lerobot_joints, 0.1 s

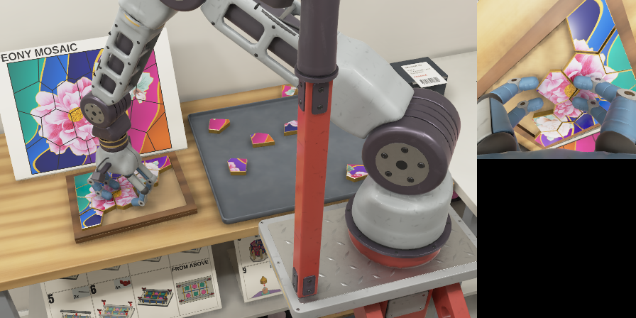R joints -49 53 96 0 30 -8, 605 446 23, 0 0 -100, 54 84 0, 48, tips 19 -32 131, 18 32 131, -18 32 131, -18 -29 131. Torso joints 516. Base. Camera -400 414 903, 76 -17 -63, -25 -97 -4
{"j1.pos": -49.3, "j2.pos": 53.2, "j3.pos": 96.4, "j4.pos": 0.1, "j5.pos": 30.2, "j6.pos": -8.2, "grip.pos": 38, "thumb_x.pos": 18.6, "thumb_y.pos": -32.4, "thumb_z.pos": 130.9, "index_x.pos": 18.4, "index_y.pos": 31.8, "index_z.pos": 130.6, "middle_x.pos": -18.4, "middle_y.pos": 32.1, "middle_z.pos": 130.5, "ring_x.pos": -18.4, "ring_y.pos": -29.0, "ring_z.pos": 130.9, "t1.pos": 516.3, "forward.pos": 0.0, "left.pos": 0.0, "turn_left.pos": 0.0}

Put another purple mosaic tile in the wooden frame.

{"j1.pos": -49.3, "j2.pos": 52.9, "j3.pos": 96.5, "j4.pos": 0.1, "j5.pos": 30.5, "j6.pos": -8.2, "grip.pos": 38, "thumb_x.pos": 18.6, "thumb_y.pos": -32.6, "thumb_z.pos": 130.9, "index_x.pos": 18.4, "index_y.pos": 31.6, "index_z.pos": 130.6, "middle_x.pos": -18.4, "middle_y.pos": 32.5, "middle_z.pos": 130.6, "ring_x.pos": -18.4, "ring_y.pos": -30.1, "ring_z.pos": 130.8, "t1.pos": 516.3, "forward.pos": 0.0, "left.pos": -0.1, "turn_left.pos": 0.0}
